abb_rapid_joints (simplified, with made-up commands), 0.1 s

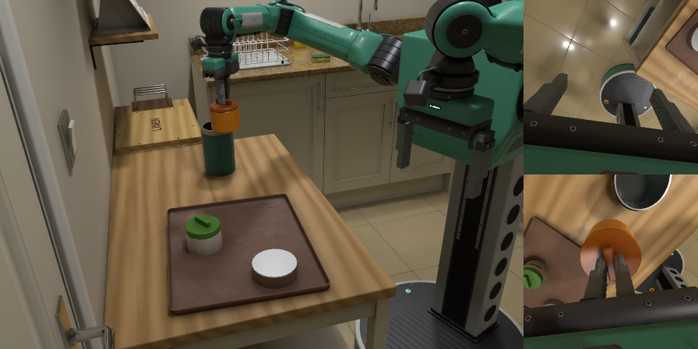R joints 134 70 -122 103 -74 96 95, 517 -454 269, 0 1 -100, -91 -42 0, 12. L joints 127 46 -109 93 -65 97 -136, 587 283 347, 0 0 -100, 0 -100 0, 110. Torso joints 614. Base. Camera 1133 643 661, -49 -74 -45, -82 57 -4
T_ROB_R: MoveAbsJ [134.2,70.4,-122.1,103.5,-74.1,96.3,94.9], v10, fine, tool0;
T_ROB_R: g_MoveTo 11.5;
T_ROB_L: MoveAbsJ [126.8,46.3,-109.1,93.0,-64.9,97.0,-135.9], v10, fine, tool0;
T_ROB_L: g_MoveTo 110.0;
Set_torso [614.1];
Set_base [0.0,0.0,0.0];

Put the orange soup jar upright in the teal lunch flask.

T_ROB_R: MoveAbsJ [135.8,74.9,-122.2,100.9,-77.0,99.9,94.4], v300, fine, tool0;
T_ROB_R: g_MoveTo 0.0;
T_ROB_L: MoveAbsJ [126.7,46.3,-109.2,93.0,-65.0,97.0,-135.9], v10, fine, tool0;
Set_base [0.0,0.1,0.0];
